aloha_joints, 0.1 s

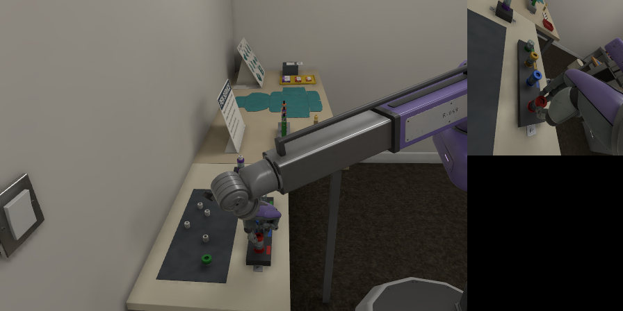R joints -37 80 261 -18 -112 150, 601 336 66, 0 0 -100, -42 -91 0, 19, tips 15 30 122, 24 66 123, 6 63 122, -8 29 64, -18 30 57. Torso joints 697. Base. Camera 423 1030 671, 28 -84 -46, -96 -29 -6
[-0.647, 1.399, 0.261, -0.309, -1.962, 2.616, 0.21, 0.015, 0.030, 0.122, 0.024, 0.066, 0.123, 0.006, 0.063, 0.122, -0.008, 0.029, 0.064, -0.018, 0.030, 0.057, 0.697, 0.000, 0.000, 0.000]

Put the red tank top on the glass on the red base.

[-0.649, 1.400, 0.260, -0.318, -1.959, 2.600, 0.22, 0.015, 0.030, 0.122, 0.023, 0.067, 0.123, 0.006, 0.064, 0.122, -0.007, 0.029, 0.064, -0.016, 0.031, 0.057, 0.697, 0.000, 0.000, 0.000]
